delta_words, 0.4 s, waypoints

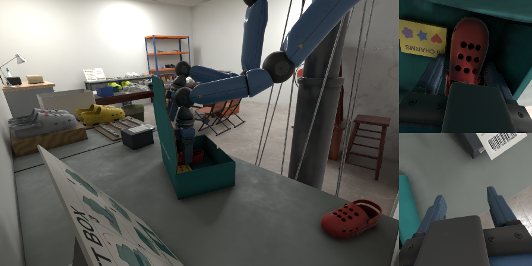R -153 253 934, -35 93 -12, -33 0 94, 71. L -70 353 714, -6 100 -2, -34 0 94, 69. Base. Camera 387, -2 34 94, 100 4 0

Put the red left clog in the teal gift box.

R right 0 L right 24 up 82 near 4 tipaway 0 B500500500
